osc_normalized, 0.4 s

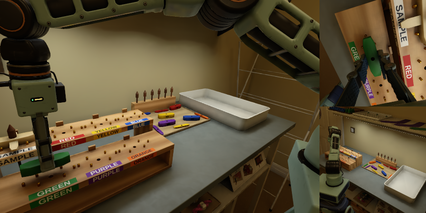R 595 343 145, 1 0 -100, 94 -35 1, 25. Base. Camera 224 499 409, 46 -81 -36, -85 -52 7

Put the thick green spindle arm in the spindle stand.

[-0.028, -0.007, -0.057, 0.000, 0.015, 0.001, 1.00, 0.000, 0.000, 0.000]
